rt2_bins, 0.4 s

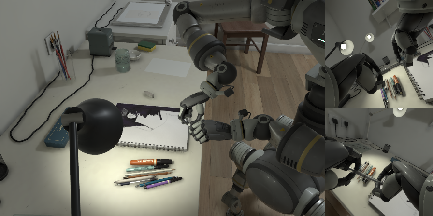R 541 -178 121, 32 25 -91, 84 -51 15, 0, tips 15 29 90, 16 45 92, 6 38 53, -9 36 47, -18 35 43. L 570 -122 129, 44 -51 -74, -68 35 -65, 0, tips 14 -29 90, 16 -46 92, 5 -38 53, -9 -36 47, -18 -35 42. Camera 1019 331 725, -47 -64 -61, -81 59 0

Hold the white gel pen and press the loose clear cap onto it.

0 127 125 128 128 128 128 254 128 128 128 128 128 128 128 128 128 128 128 128 128 128 128 129 130 128 128 128 128 255 128 128 128 128 128 128 128 128 128 128 128 128 128 128 128
